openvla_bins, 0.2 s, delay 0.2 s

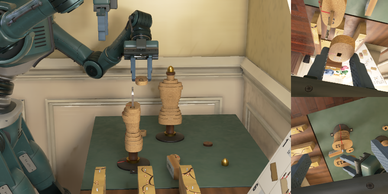R -130 -195 1467, 0 96 27, -1 -27 96, 108. L -13 -64 1500, 1 91 -41, 100 -1 1, 38. Base. Camera 644, 0 -96 -27

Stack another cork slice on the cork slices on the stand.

128 128 128 128 128 128 251 127 129 128 128 128 128 81 128 128 128
